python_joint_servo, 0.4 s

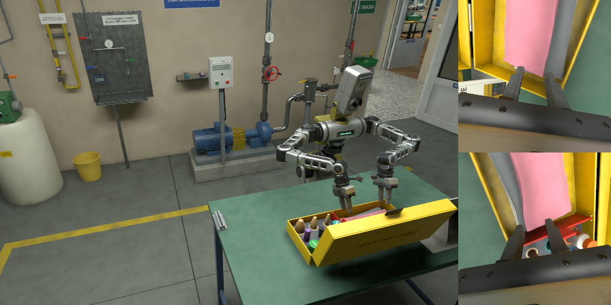R joints 92 55 -87 95 -99 73 -50, 549 -260 106, 38 11 -92, 92 1 38, 36. L joints 92 7 -88 76 -107 79 -20, 547 -46 105, 38 -10 -92, -92 -1 -38, 36. Torso joints 365. Base. Camera 1458 -1076 1037, -84 22 -49, 26 96 -2
right.servo_j([1.600, 0.955, -1.516, 1.661, -1.721, 1.279, -0.872])
right.gripper.move(0.036)
left.servo_j([1.612, 0.119, -1.532, 1.329, -1.873, 1.387, -0.353])
left.gripper.move(0.036)
torso.move(0.365)
base.move(0.000, 0.000, 0.000)

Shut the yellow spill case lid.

right.servo_j([1.644, 0.971, -1.485, 1.688, -1.705, 1.323, -0.866])
right.gripper.move(0.040)
left.servo_j([1.662, 0.126, -1.508, 1.354, -1.858, 1.425, -0.344])
left.gripper.move(0.041)
